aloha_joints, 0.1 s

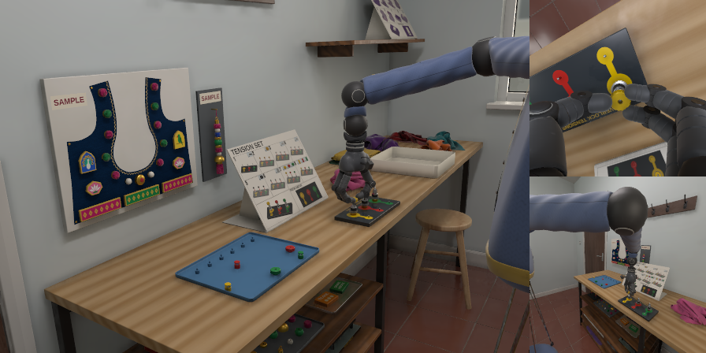R joints 92 60 -106 100 -76 -2 67, 725 -465 67, 0 0 -100, 45 89 0, 14, tips 0 -19 157, 15 18 160, -15 18 160. Torso joints 730. Camera 3 915 581, 61 -75 -26, -78 -62 -4
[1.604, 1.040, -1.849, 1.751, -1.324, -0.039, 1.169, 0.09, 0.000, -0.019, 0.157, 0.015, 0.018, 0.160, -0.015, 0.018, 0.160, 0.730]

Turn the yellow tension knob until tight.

[1.575, 1.045, -1.810, 1.743, -1.340, -0.038, 1.568, 0.00, 0.000, -0.008, 0.152, 0.015, 0.008, 0.155, -0.015, 0.006, 0.154, 0.731]
